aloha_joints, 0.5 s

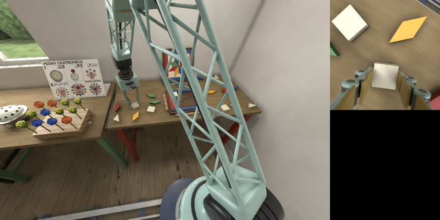R joints -28 39 104 0 37 4, 707 357 40, 0 0 -100, -40 92 0, 54. Torso joints 25. Base. Camera 59 200 652, 66 -9 -75, -13 -99 0
[-0.486, 0.685, 1.814, 0.000, 0.639, 0.072, 0.30, 0.025, 0.000, 0.000, 0.000]

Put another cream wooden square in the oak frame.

[-0.446, 0.614, 1.843, 0.018, 0.678, 0.053, 0.25, 0.025, 0.000, 0.000, 0.000]
